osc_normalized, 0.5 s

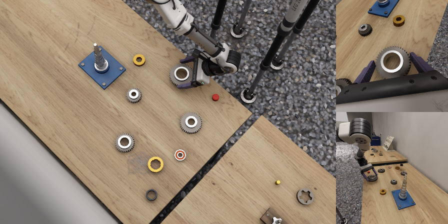R 590 6 42, 43 -58 -69, -80 -60 0, 96. Base. Camera 1119 390 1528, -24 -20 -95, -69 72 2

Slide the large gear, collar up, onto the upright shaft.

[0.261, -0.374, 0.479, -0.002, 0.000, 0.138, -0.53, 0.000, 0.000, 0.000]
